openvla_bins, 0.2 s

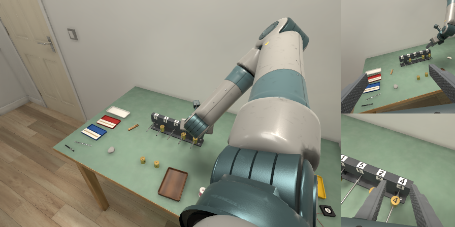R 126 65 857, 15 9 98, 98 13 -16, 50. L -481 88 386, 54 -25 80, 82 39 -43, 128. Camera 746, 0 -79 -62

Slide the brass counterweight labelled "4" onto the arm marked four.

128 120 120 128 128 128 99 128 128 128 128 128 128 255
